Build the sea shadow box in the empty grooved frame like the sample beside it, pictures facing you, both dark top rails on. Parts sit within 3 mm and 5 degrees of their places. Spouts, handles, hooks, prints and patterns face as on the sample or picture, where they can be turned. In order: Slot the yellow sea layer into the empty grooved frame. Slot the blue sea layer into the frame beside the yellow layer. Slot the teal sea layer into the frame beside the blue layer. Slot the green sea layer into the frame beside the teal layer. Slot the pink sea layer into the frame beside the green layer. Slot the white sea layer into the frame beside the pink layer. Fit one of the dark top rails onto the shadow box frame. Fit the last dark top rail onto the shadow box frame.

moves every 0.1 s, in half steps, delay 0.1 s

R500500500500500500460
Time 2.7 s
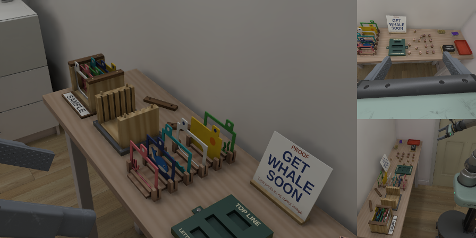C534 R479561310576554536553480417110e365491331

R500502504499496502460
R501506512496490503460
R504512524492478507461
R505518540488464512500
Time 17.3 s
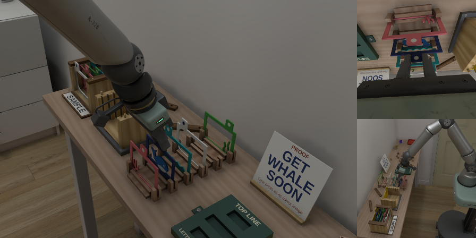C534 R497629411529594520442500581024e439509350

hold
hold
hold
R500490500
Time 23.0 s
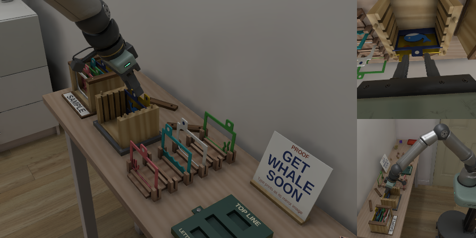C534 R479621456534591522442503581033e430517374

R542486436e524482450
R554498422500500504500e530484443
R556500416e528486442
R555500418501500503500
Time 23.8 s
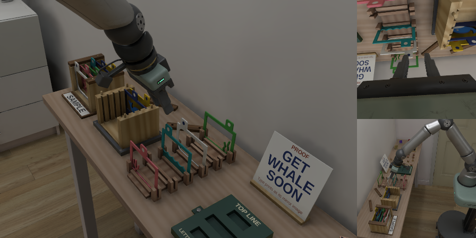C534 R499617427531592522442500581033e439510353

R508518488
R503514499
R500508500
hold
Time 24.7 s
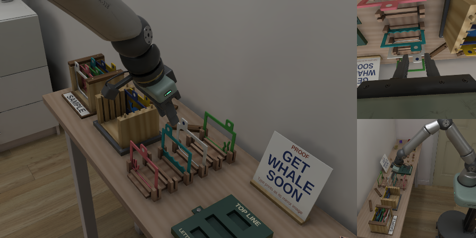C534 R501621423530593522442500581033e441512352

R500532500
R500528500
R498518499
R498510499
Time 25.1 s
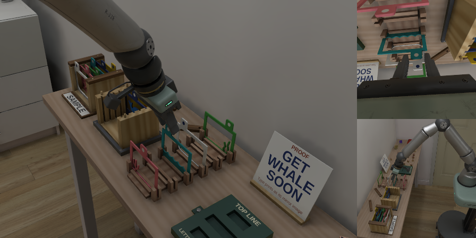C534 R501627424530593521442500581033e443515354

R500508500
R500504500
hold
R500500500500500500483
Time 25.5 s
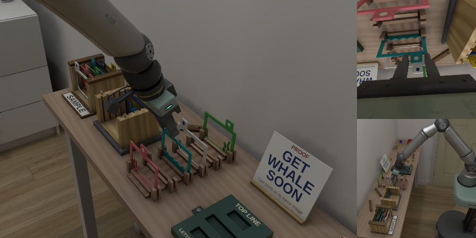C534 R501629424530593521442500581033e443515355

R500500500
hold
hold
hold
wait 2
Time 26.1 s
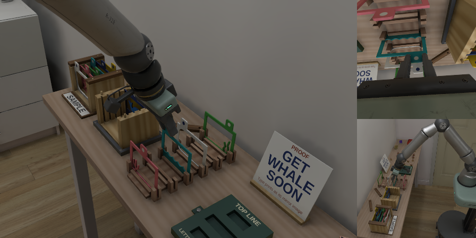C534 R501629424530593521442500581024e443515355

hold
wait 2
R500490500
R500478500
R502458501
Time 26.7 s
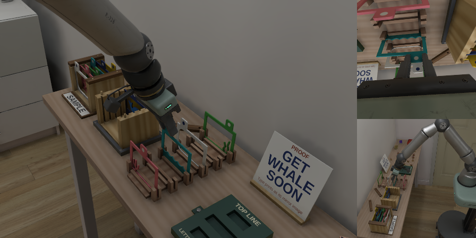C534 R501628424530593521442500581024e443515355

R503442504
R501426503501500498490
R502416501502500496500
R497408505503500495500
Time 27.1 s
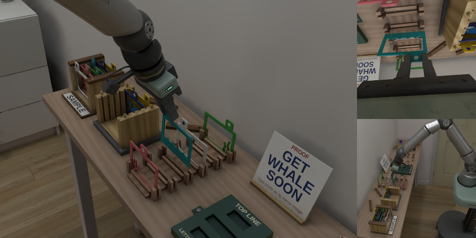C534 R501616424530593522442500581024e440510351

R491410514504500495500
R472432535504500497500e473480496
R456460554501500498500e477492515
R442482570e480500532
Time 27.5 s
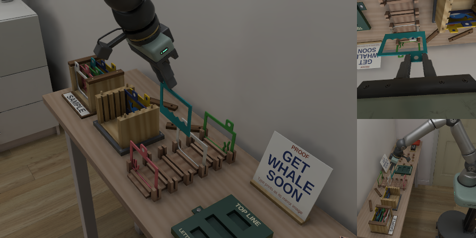C534 R499597427533591524442500581023e432504347

R437494576
R436500578
R434502577
R436500573
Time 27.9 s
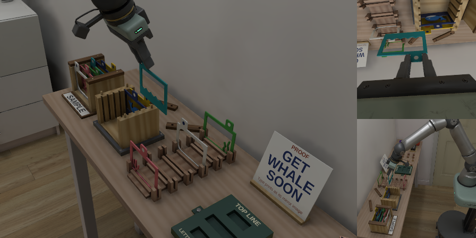C534 R485595444534591524442500581023e428505355

R443502568
R455506556
R466512539
R481516522
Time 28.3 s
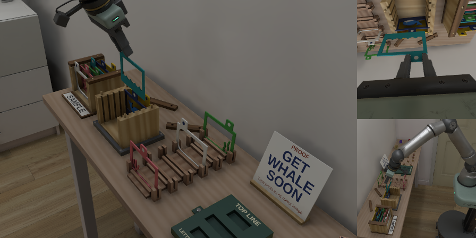C534 R473596458534591524442500581023e425508365

R491518509
R498514504
hold
R500502500
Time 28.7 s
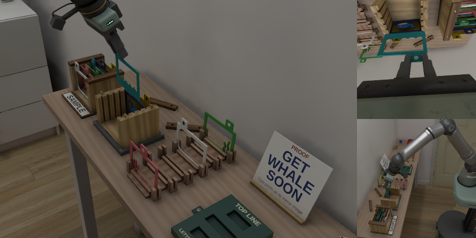C534 R470599461534591524442500581023e425510368

hold
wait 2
R500508500
R501516498496500498500
R501524498
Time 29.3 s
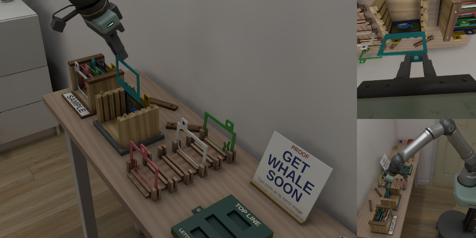C534 R470600461534591524442500581023e425510368

R501526498497502496500
R501526498
R499522502500500500500
R500522500
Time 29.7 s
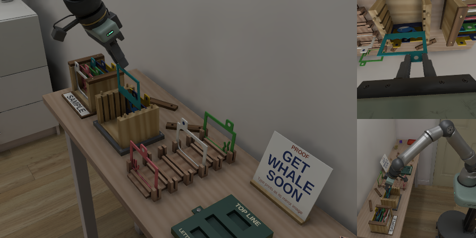C534 R470606461536591522442503582023e425512371

R501524498e512508503
R500526500
R500530500
R497536501
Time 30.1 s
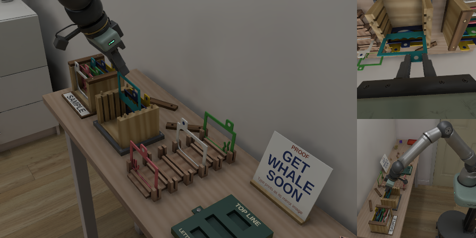C534 R470611461535591522442503582023e426513372

R500540500
R503544499
R500546500
R500536500
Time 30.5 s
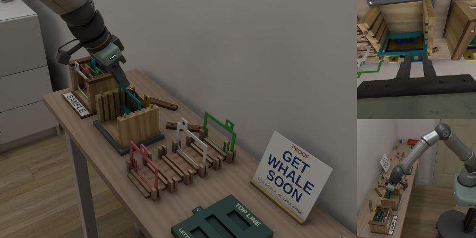C534 R470621461535591522442503582023e427516376

R498526499
R500516500
R500510500500500500510
R500504500500500500509
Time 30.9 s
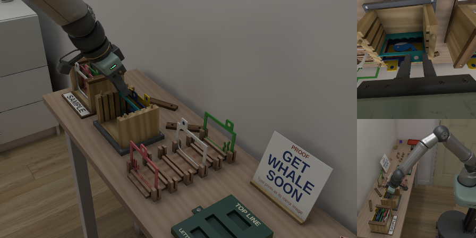C534 R470626461535591522442503582023e428519378

hold
hold
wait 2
R500490500
R502476501
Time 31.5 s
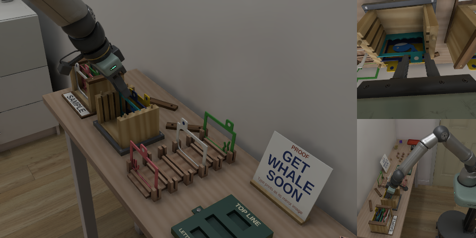C534 R470626461535591522442503582032e428519379

R508460497
R520452490
R544464479
R567484468
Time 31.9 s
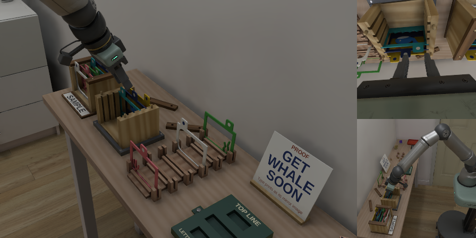C534 R472618460535591522442503582032e428516375

R584496460502500501500
R592500458
R595500455503500499500e551514464
R595500455
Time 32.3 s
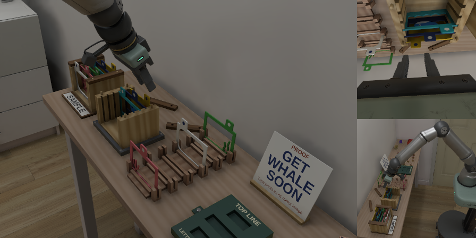C534 R489616452535591522442502582032e435517368

R593500454
R592500458
R592500456502500501500
R592500456503500499500
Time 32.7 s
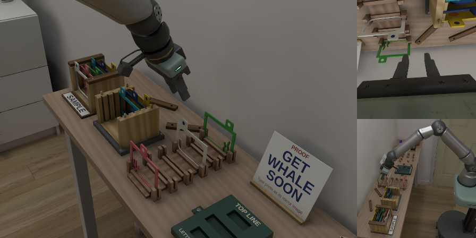C534 R510616442535591523442501582032e446521361

R587500458
R581502461
R569504467
R552508476502500501500
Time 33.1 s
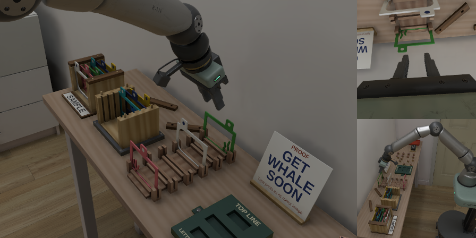C534 R529616433535590524442501582032e455527355

R528514487
R512516493
R503512499
R500506500
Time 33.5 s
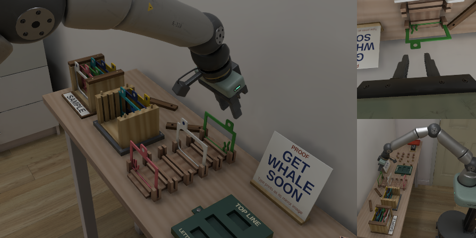C534 R537619429535590525442500581032e460532353

R500504500
hold
hold
hold
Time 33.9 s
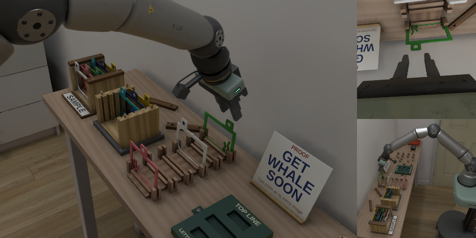C534 R537620429535590525442500582032e460532353

R500508500
R502518501
R502528501e509514500
R500530500500498500500e509514500
R498526499e507512503
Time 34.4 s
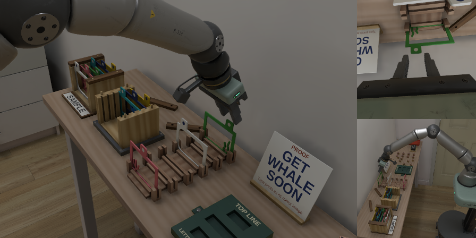C534 R537624429535590525442500582032e461534354

R500520500e503508504
R500512500e501504503
R500506500e502502501
hold
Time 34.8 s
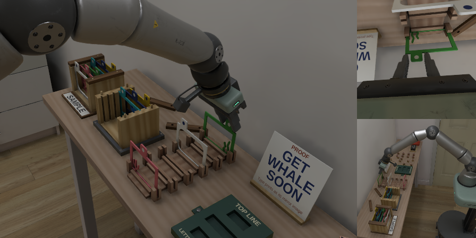C534 R537628429535590525441500581032e462536354

R500502500
R500502500500500500483
hold
hold
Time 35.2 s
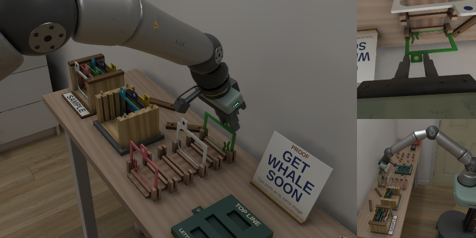C534 R537628429535590525441500581024e462536354

hold
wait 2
R500490500
R500476500
R502456501
